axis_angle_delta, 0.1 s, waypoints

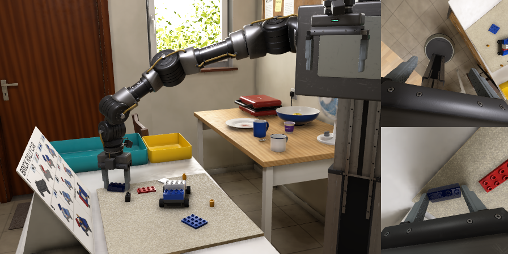R 410 -713 27, 0 0 -100, -35 94 0, 71. L 316 -15 465, 0 0 -100, 0 -100 0, 110. Base. Camera 1257 219 560, -79 -56 -25, -57 82 -3

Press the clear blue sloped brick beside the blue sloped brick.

right position: 0.0 0.0 0.0; rotation: 0.06 -0.09 0.99 0.8; gripper: 2.3
left position: 0.0 0.0 0.0
base: 0.0 0.0 0.0
